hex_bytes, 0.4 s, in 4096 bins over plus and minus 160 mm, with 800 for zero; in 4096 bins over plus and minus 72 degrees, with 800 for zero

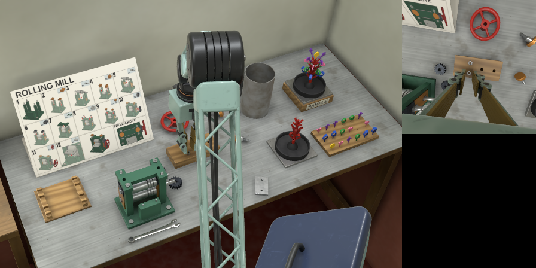R 25 1532 1334, 0 100 -1, 89 1 46, 22. Base. Camera 1611, 3 74 67, 100 -4 0

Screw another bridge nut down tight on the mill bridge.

7FF8028B17F6805844E02800800800
